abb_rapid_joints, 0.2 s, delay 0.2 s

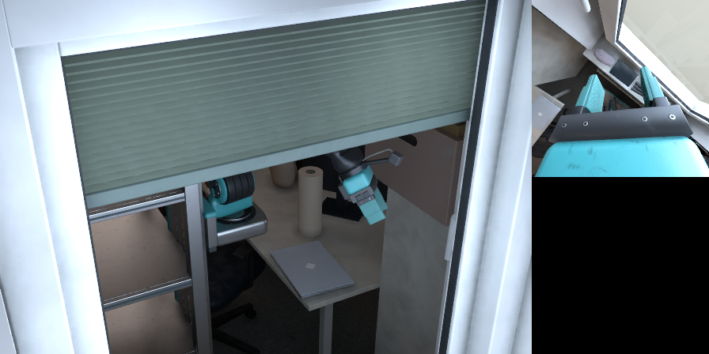R joints 81 12 96 -17 39 -29, 374 -594 1457, 30 -47 -83, -64 -74 19, 58. Torso joints 939. Camera -396 -1608 2189, 39 80 -46, 90 -45 -2
MoveAbsJ [80.9,12.4,95.6,-16.6,38.8,-29.0], vmax, fine, tool0;
g_MoveTo 58.0;
Set_torso [939.0];

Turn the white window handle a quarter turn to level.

MoveAbsJ [74.2,16.3,102.5,-15.9,14.5,-15.8], vmax, fine, tool0;
